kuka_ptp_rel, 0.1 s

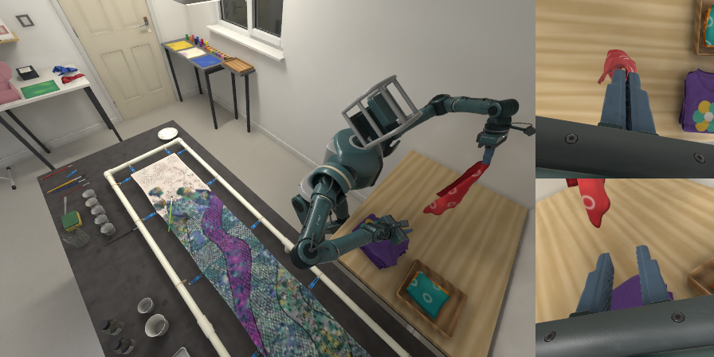R joints 87 73 -100 142 -133 13 34, 373 -73 1012, 44 84 -31, 89 -46 0, 24. L joints 142 54 -100 98 111 -96 33, 444 262 1236, 41 -9 -91, -21 -98 0, 2. Torso joints 353. Base. Camera 248 -818 1830, -44 47 -76, 70 71 3

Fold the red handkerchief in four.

R: PTP_REL {A1 -3.31, A2 -3.56, A3 3.16, A4 -0.75, A5 -3.48, A6 2.02, A7 2.87}
L: PTP_REL {A1 0.31, A2 0.21, A3 -0.45, A4 -0.09, A5 -0.97, A6 -0.71, A7 2.41}
L: GRIP(2.6)
